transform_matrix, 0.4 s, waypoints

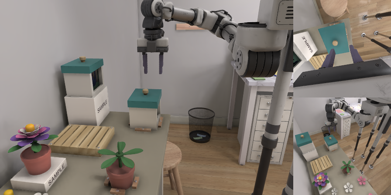R 583 -65 224, 0 1 -100, -99 -12 0, 46. Base. Camera 370 741 433, 27 -89 -36, -96 -28 -3
matrix: 0.122 -0.992 0.000 0.583 -0.992 -0.122 0.006 -0.065 -0.006 -0.001 -1.000 0.224; gripper: 0.046
base: 0.000 0.000 0.000

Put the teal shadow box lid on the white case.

done
